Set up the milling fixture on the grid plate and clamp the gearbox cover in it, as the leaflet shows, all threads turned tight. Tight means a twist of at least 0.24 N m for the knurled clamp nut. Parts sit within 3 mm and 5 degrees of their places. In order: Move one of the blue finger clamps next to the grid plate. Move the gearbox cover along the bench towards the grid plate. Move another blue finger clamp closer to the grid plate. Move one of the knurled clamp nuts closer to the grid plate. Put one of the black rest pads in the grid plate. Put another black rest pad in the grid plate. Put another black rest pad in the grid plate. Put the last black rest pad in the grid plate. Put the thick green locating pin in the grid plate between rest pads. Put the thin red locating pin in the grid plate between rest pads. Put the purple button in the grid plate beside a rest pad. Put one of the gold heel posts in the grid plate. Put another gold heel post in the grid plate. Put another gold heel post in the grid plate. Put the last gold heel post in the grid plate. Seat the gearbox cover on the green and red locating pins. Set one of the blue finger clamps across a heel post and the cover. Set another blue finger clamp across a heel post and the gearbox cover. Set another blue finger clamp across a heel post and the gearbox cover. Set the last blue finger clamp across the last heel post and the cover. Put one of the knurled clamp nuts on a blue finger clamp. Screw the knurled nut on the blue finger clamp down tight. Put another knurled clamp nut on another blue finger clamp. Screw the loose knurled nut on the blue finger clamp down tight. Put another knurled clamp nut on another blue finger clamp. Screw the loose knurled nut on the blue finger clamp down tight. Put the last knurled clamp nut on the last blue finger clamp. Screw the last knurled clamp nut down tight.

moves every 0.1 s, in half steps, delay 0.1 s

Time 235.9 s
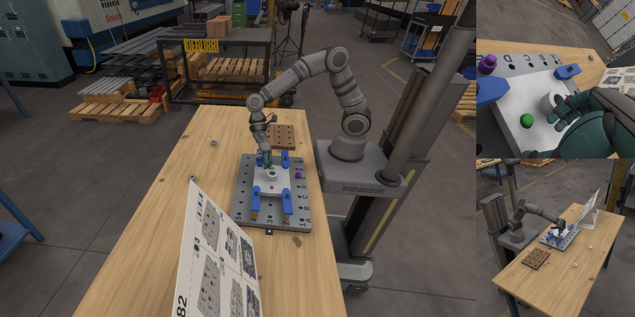C538 R520636421501600500520500402036t521517604i520566605m506566605e580558467

R469502549t492500500
R496502558t490495500
R517504555t493489501
R525502539t498485502
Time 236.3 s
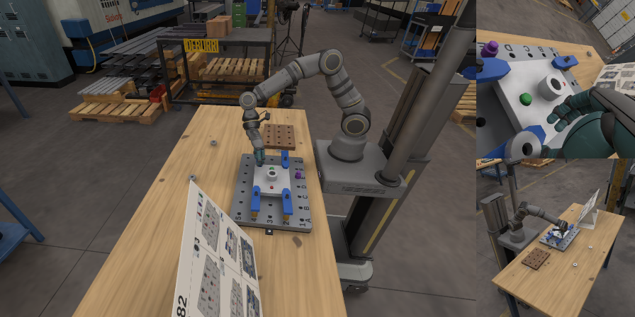C538 R517636427500600500521500402028t508525602i520566605m506566605e578559468

Rt504486502
Rt508491501
Rt507496500
Rt504501500
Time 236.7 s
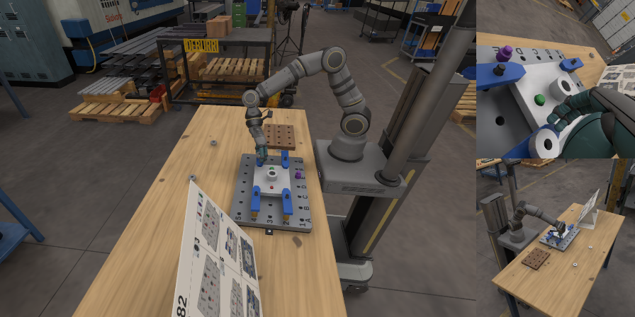C538 R519636431500600500521500402044t510509604i520566605m506566605e581558469

Rt502504500
R509500498
R526500493t500504500
R536500478t500504500
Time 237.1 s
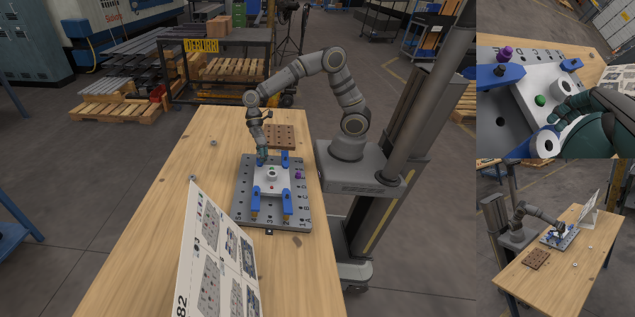C538 R521636431500600500521500402044t512509604i520566605m506566605e582557469

R535500461t501506500
R517500450
R494500446t499511500
R471500459t496511500
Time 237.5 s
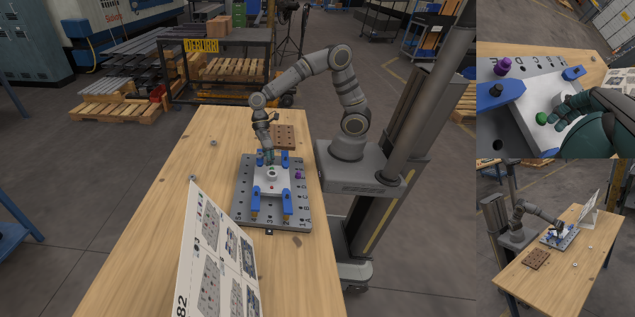C538 R525636425500600500520500402044t517509605i520566605m506566605e585555467

R453500481
R450502507t495503500
R460500533t499497500
R481500547t500495500
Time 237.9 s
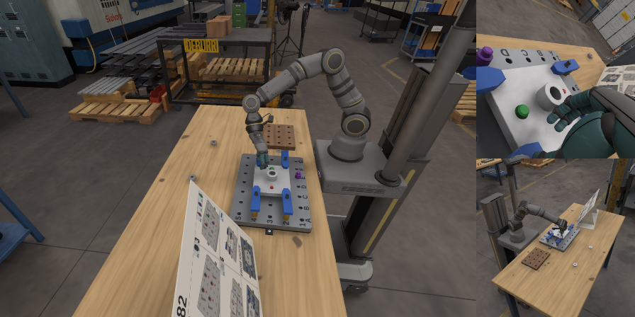C538 R518636422501600500521500402035t512518605i520566605m506566605e579559467

R502500555t501494500
R523500546t502491500
R542500529t504492500
R550500501t506495500
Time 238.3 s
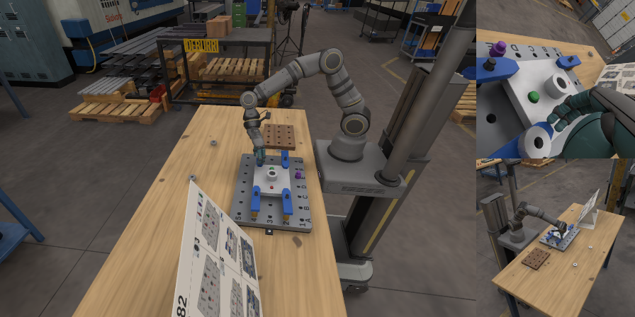C538 R518636430500600500521500402041t508512604i520566605m506566605e579559469

R547500474t508499501
R537500466t507504501
R530498473t504508500
R517498498t501510500
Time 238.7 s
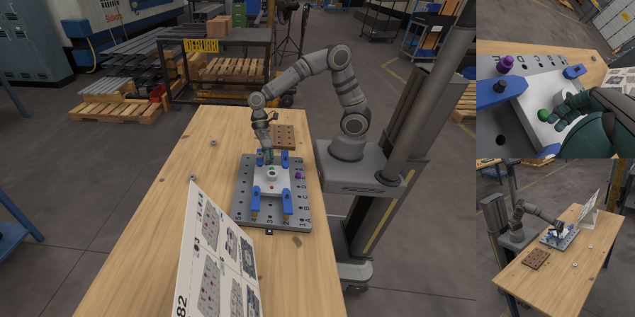C538 R526637426500600500521500402045t516508605i520566605m506566605e585555467

R497498530t499506500
R475498544t497502500
R456500540
R456502526
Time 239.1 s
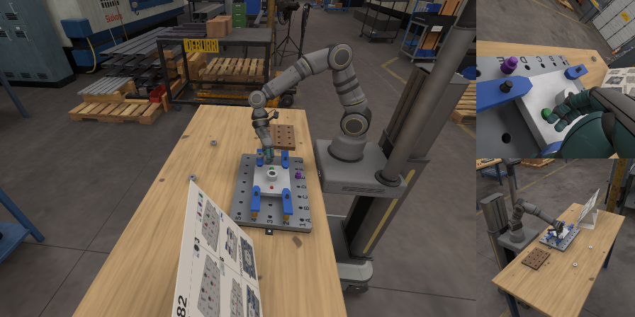C538 R524636431500600500521500402040t515513605i520566605m506566605e585555468

R470502514
Rt499500500
R496498501
hold
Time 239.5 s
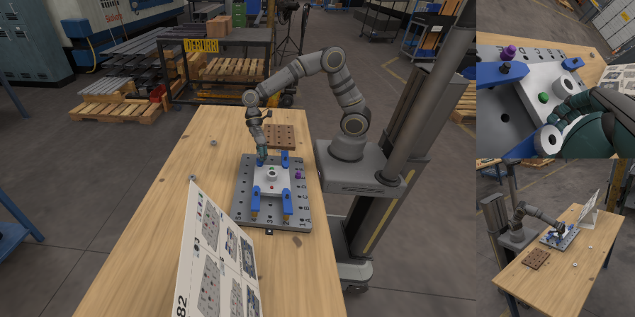C538 R519636433500600500521500402040t513513605i520566605m506566605e581558470

hold
R502498490
R505498482
R518500481
R529500484
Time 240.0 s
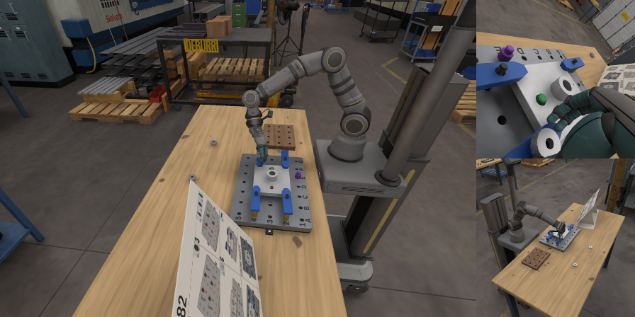C538 R520636431500600500521500402042t513511605i520566605m506566605e581558470

R534500475t500504500
R529500463t501507500
R512500451t501509500
R494500449t499511499
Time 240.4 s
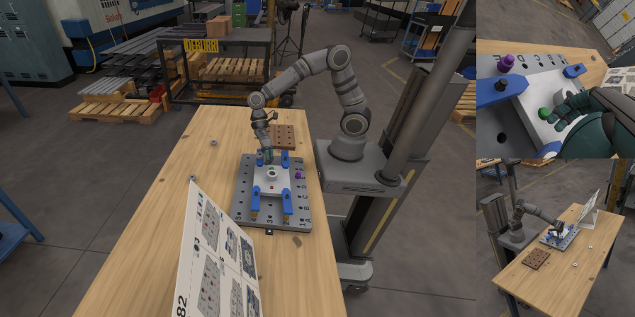C538 R525637426500600500520500402045t516508605i520566605m506566605e585555467

R472498460t496511499
R459500478t494507499
R455500503t496501500
R458500519t499497500
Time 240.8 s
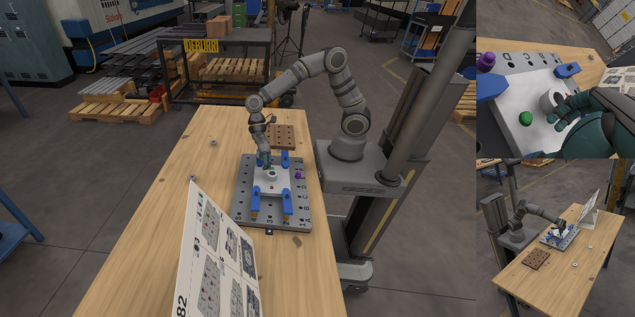C538 R521637421500600500521500402035t512518604i520566605m506566605e581557467

R465498518t501496501
R474498513t501495501
R485498525t501497500
R496498544
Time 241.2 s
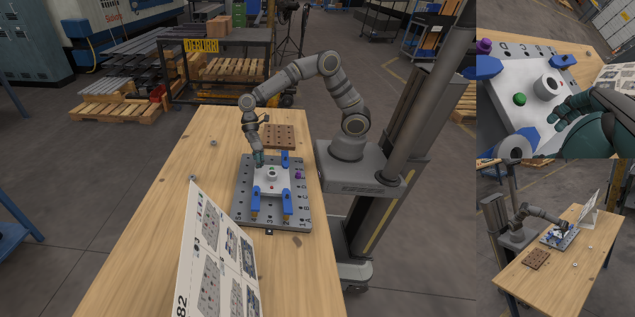C538 R515636424500600500521500402040t513514605i520566605m506566605e577561468

R516498556
R533500551
R532500533
R520500517
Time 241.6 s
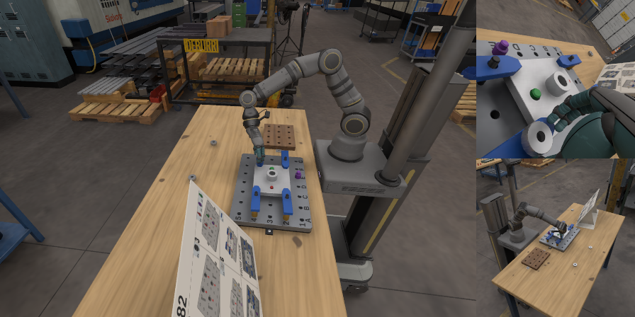C538 R518636432500600500521500402040t513513604i520566605m506566605e580559470

hold
R503500503500500500500
hold
hold
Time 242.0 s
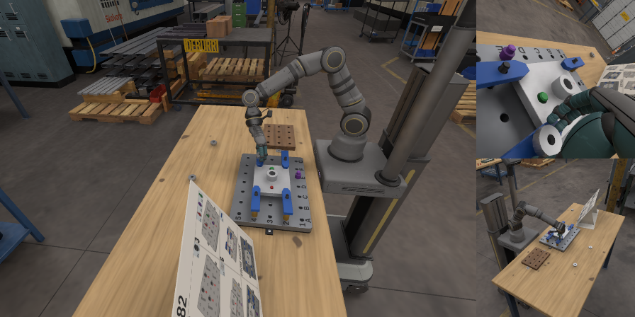C538 R519636433500600500521500402040t513513604i520566605m506566605e581558470

hold
Rt500505500i500495500m500495500
hold
Ri500495500m500495500
Rt500504500i500495500m500495500
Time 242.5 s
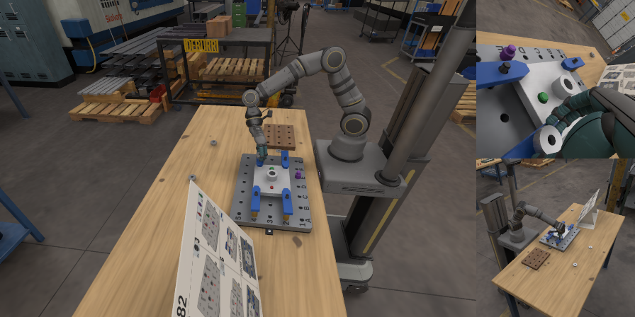C538 R519636433500600500521500402033t513516604i520561605m506562605e581558470

Rt500499500i500495500m500495500
Ri500494500m500495500
Ri500494500
R499500501t500501500i500499500m500499500
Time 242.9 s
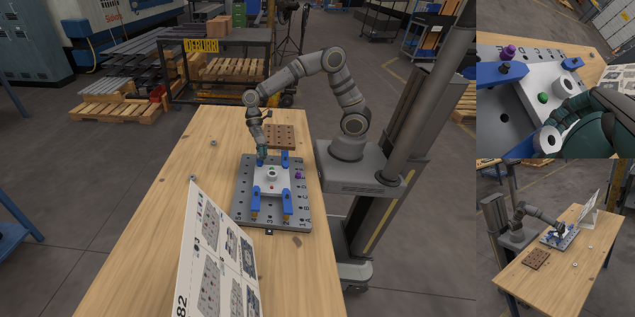C538 R519636433500600500521500402028t513516604i520556606m506557606e581558470

Rt501517497i499493498m499492497
Rt503531490i497486494m499486493
Rt504539482i497480491m499481490
Rt504537483
R499498501500516500500t504538483i496479492m499480491
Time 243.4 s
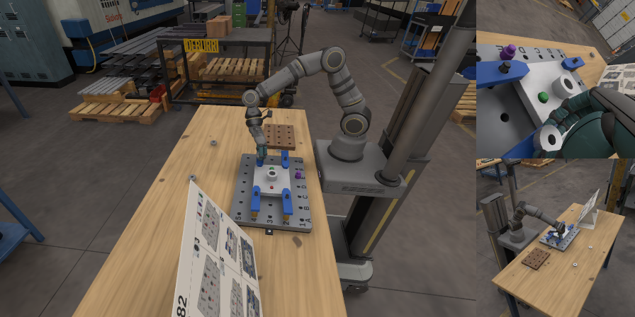C538 R519637433500600500521500402023t513520604i521555605m505555605e581558470

R500498500500546500500
R497498500500574500500t504538482m501482491
R497498500500590500500t502538482i499477490m505485492
R496498501499596501500
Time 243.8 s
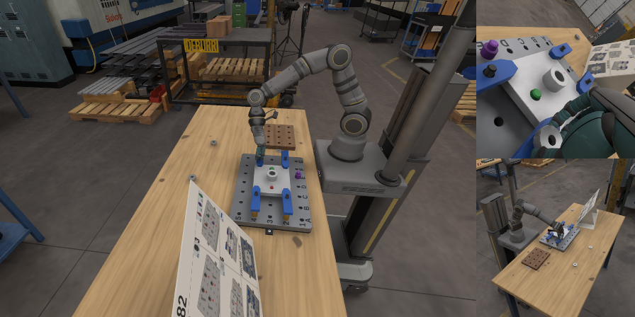C538 R519637433500600500494500400021t516520604i516556605m499551604e585555469

R496498501499596501500
R497498503500598500500t498538481i504476490
R499498501500596500500t497538481
R499498501500588500500
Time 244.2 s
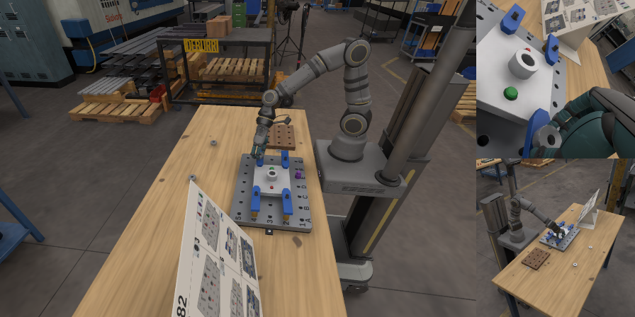C538 R519637433500600500436500423022t514519604i520555605m502552604e599549461

R499498501499572501500t499538482i497479492
R499498501500560500500
R498498504500552500500i495483493m502482491
R498498504500548500500
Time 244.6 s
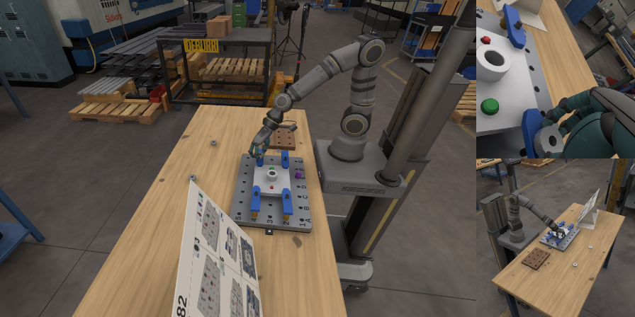C538 R519637433500600500414500450020t506520603i524551605m502555605e605548457

R498498504500548500500t510538483m502480491
R498498504500548500500
R498498504500548500500t511538483i494483492m502480490
R498498504500548500500
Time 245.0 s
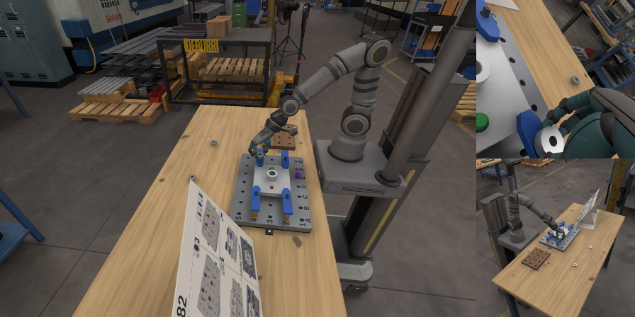C538 R519637433500600500402500478021t506520603i522552605m503555605e608547454

R498498504499548499500
R500498503500550500500t511538482i496480491m497481491
R500498503500550500500
R500498503500550500500t513538482
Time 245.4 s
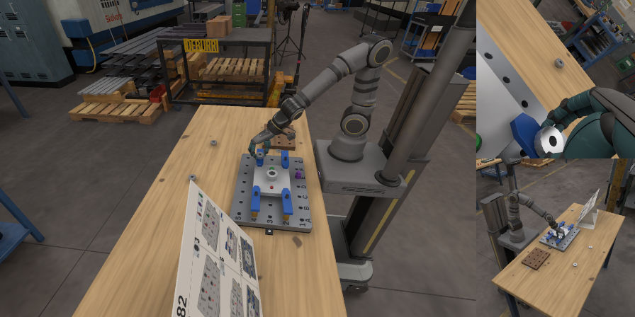C538 R519637433500600500400500502021t506520603i524552605m506556605e608547454

R498498504500550500500m499479490
R498498504500550500500
R500498503500550500500t514538482i491482492
R499498501500550500500
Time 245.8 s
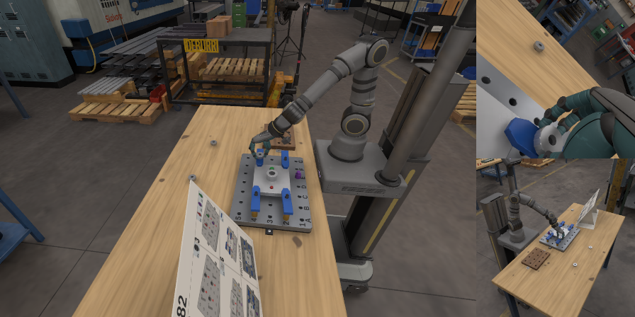C538 R519637433500600500405500530020t507520603i526550604m504555605e606547454

R499498501500548500500i490481491
R499498501500548500500
R500498500500548500500t514539481i490480490
R499498501500550500500
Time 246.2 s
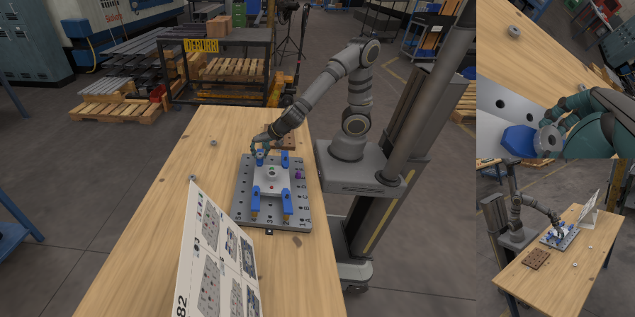C538 R519637433500600500418500558021t509520604i524551605m504555605e599549456

R500498503500550500500
R501498501500550500500
R501498501500550500500i496478490m501481490
R501498501500544500500
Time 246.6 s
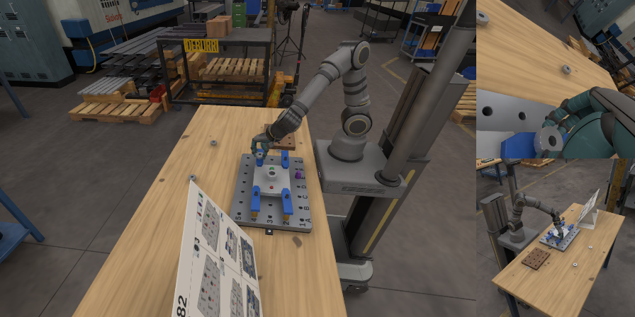C538 R519637433500600500438499578022t509519604i520554605m505555605e592551456

R501498501499534499500
R499498499499524499500t514540480i500479491m497482491
R499498499499518499500
R500498497500518500500
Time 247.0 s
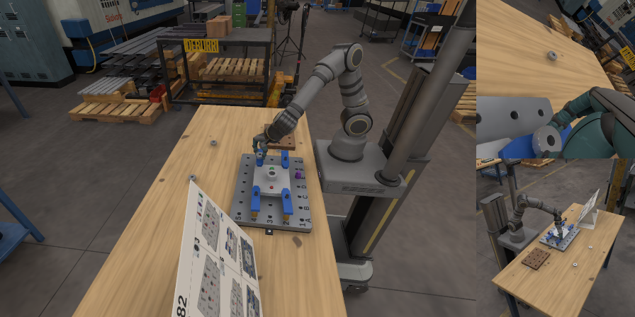C538 R519637434500600500451500587023t509519604i517555605m508555605e588553456

R500500500500498500500
hold
hold
hold
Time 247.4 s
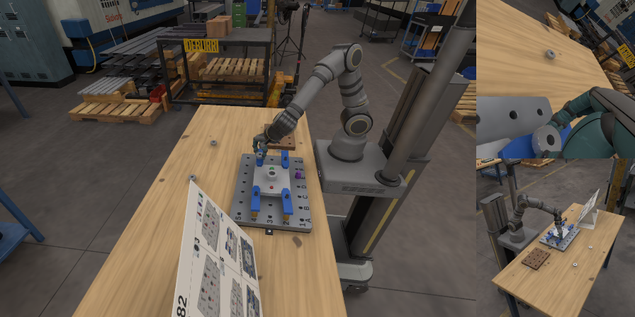C538 R519637434500600501451499587023t510519604i517555606m509555605e588553456

hold
Rt511528490i500485495m497487495
Rt503507499i500496499m499497499
Rt500499500i500501500m500501500
Rt500499500i499501500m501501500
Rt501498500i499502500m501501500
Rt501498500i499502500m501502500
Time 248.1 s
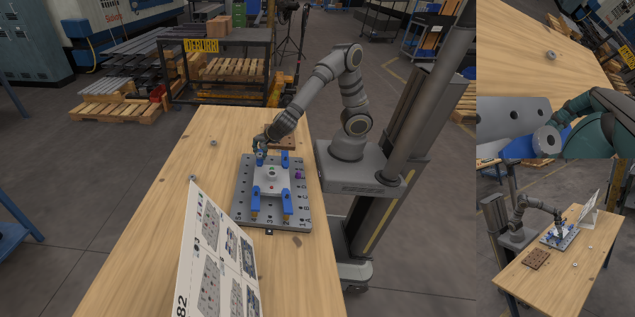C538 R519637434500600500451500587028t509517604i518557606m508557606e588553456

Rt502495500i499507500m500505500
Rt502492500i500511500m500510500
Rt502494500i501510499
Rt502497500i502506499m499506499
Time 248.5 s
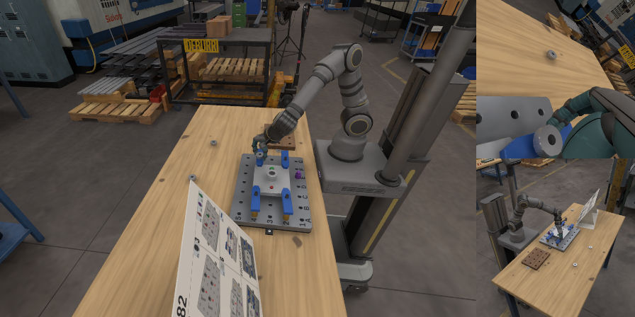C538 R519637434500600500451500587038t510512604i518563606m508563606e588553456

hold
Ri501501500m498501500
R500494503500498500500t501501500
R500480503500496500500
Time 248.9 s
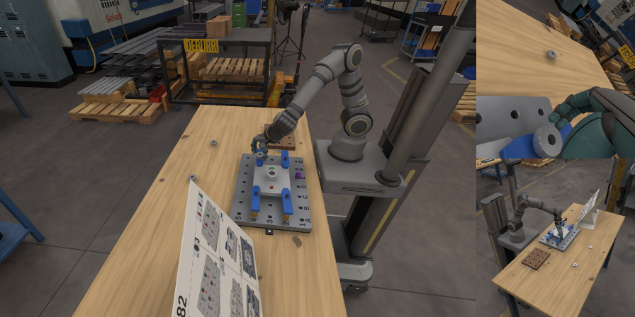C538 R519637434500600500451500587047t512509604i520569605m506569605e588553456

R497462506500492500500
R487448512500480500500
R476444524500468500500
R458454540500458500500
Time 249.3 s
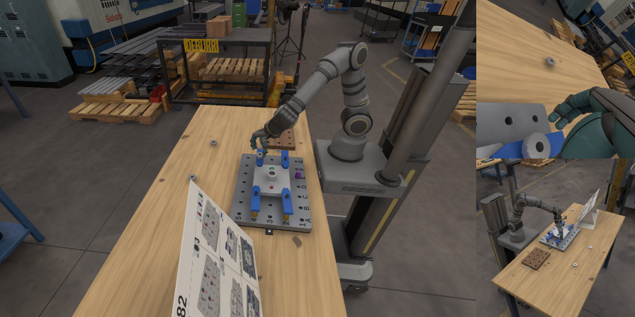C538 R518631435500600500445500583046t513510604i520569605m506569606e592551456

R446470554500454500500
R437488562500452500500
R433502566499452501500
R435514565499452501500
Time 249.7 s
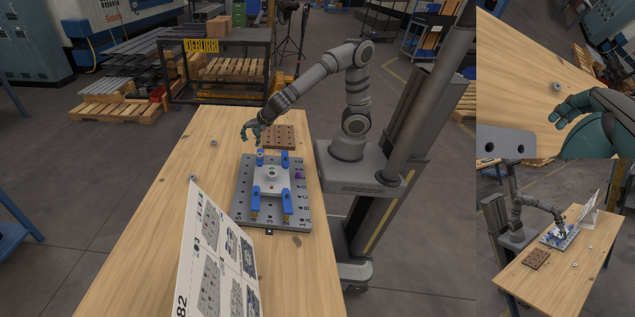C538 R508626444501600500423500563046t513510604i520569605m506569606e597549458

R435520565499452501500
R436524563499452501500
R436526563500452503500
R435528565500452503500
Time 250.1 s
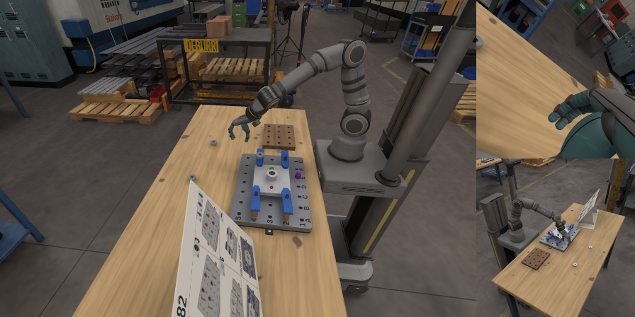C538 R498629453501600499410501543046t513510604i520569605m506569606e593551462

R436528563500452500500e454536574
R436528563500450500500
R436528563500450500500
R436530563500452503500
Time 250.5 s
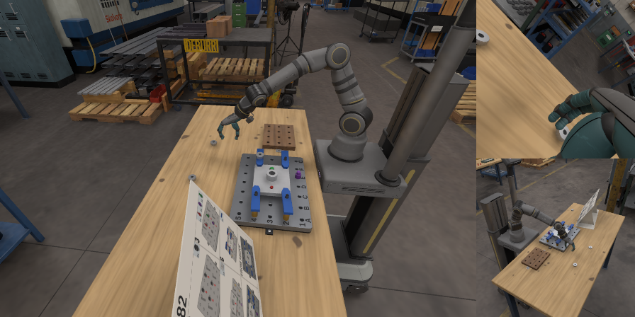C538 R488634464501600500401501516046t513510604i520569605m506569606e586556473

R437532562500452503500
R439534561499452501500
R440538559500452500500
R443542557500454500500
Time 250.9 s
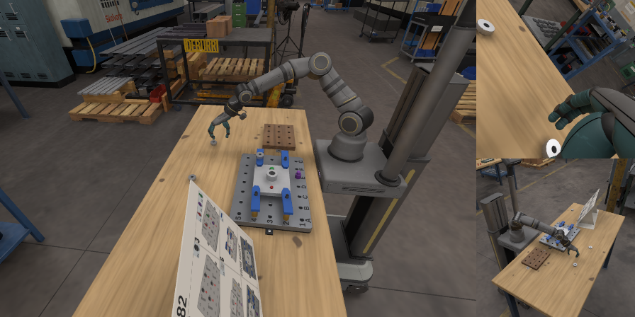C538 R477640474501600499401501488046t513510604i520569605m506569606e578569489

R452546549501458501500
R469544534500466503500
R482538519500478503500
R494524508500488500500
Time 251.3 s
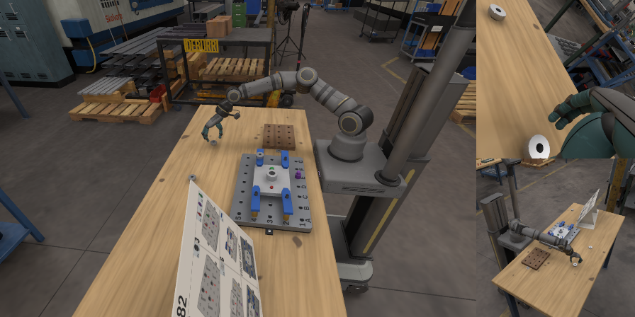C538 R469647481501600499406500466046t513510604i520569605m506569606e571586497

hold
hold
hold
R500508500
R499516501
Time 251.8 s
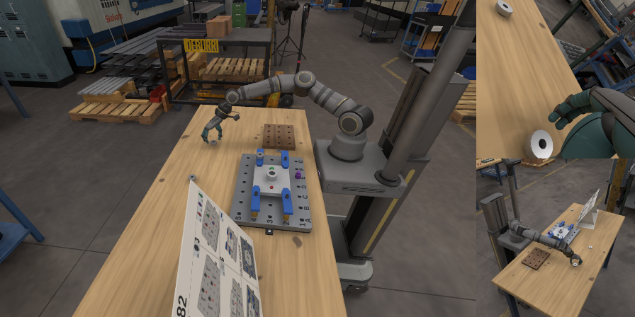C538 R469649482501600499407500463046t513510604i520569605m506569606e569590497

R499522501
R499520501
R500514500
hold
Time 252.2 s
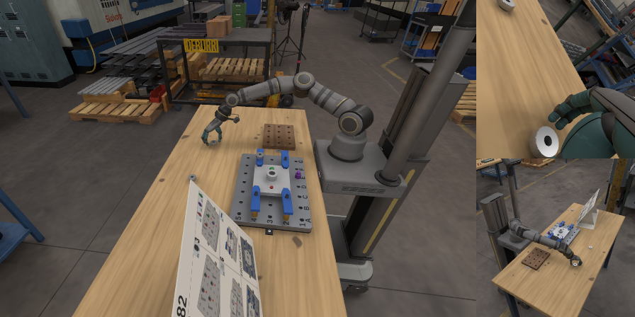C538 R469652482501600500407500463046t513510604i520569605m506569606e569591497

hold
Rt500503500i500497500m500497500
Rt500505500i500495500m500495500
Rt500505500i500495500m500495500
Rt500504500i500495500m500494500
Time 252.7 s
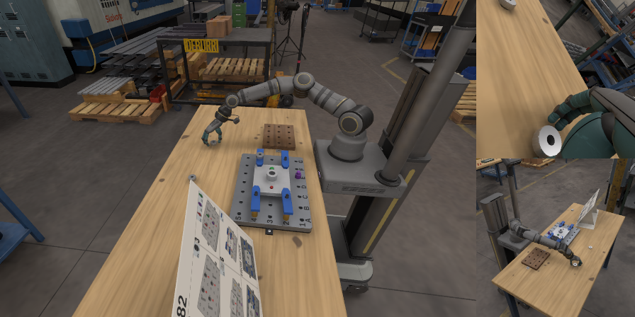C538 R469653482501600500407501463042t513512604i520566605m506567606e569591497

Rt500504500i500495500m500494500
Ri500495500m500494500
Rt500504500i500495500m500494500
Rt500504500i500495500m500494500
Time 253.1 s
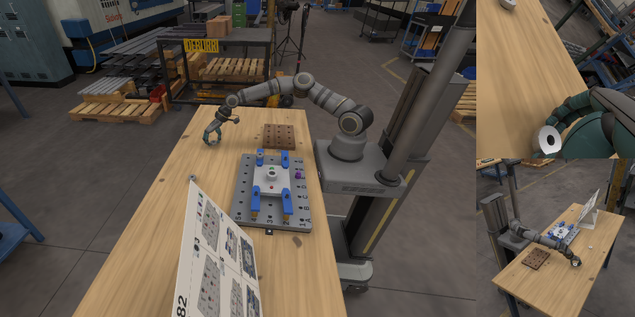C538 R469653482501600500407501463031t513516604i520560605m506560606e569591497

Rt500499500i500495500m500499499
Rt500501500i500499500m500498499
Rt500507499i500499500m499497499
Rt501512498i500498499m499495499
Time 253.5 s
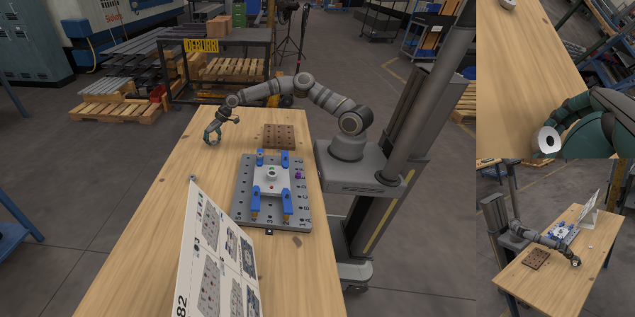C538 R469653482501600500407500463028t513516605i520557606m506557605e569591497

R501496499t501513498i499496499
R503482492501494501500i499494499m500493498
R510464478501488501500
R522452447499478501500
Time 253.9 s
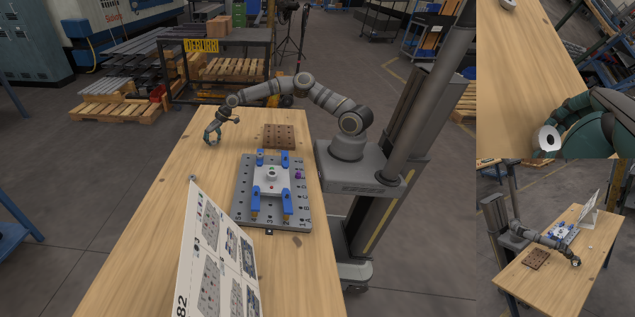C538 R469653481501600500407500462026t513519604i520557606m505557606e569591497

R538448417500468500500i500494498e518474505
R549452391500460500500e518472502
R554456378500454500500
R556462371500454500500
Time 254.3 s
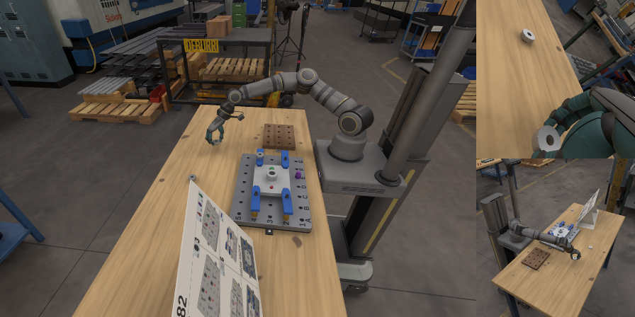C538 R475644467500600500416500445025t513518605i520556605m505556606e572585498

R557466370499454499500
R558468367499454499500
R559470368499454499500
R559470368500454500500
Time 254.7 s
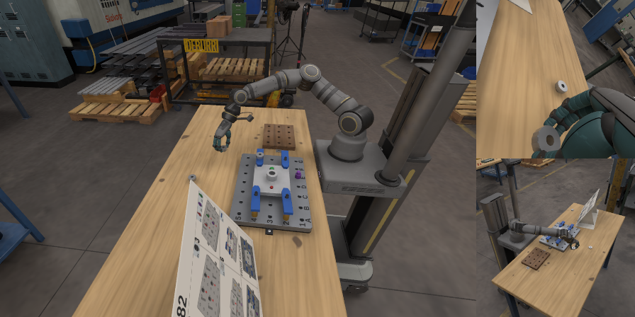C538 R483639448500600500431500427025t513518605i520556605m505556606e572583496

R559470368500454500500e480498475
R558470367499454501500
R559470368499454499500
R559470368499454499500
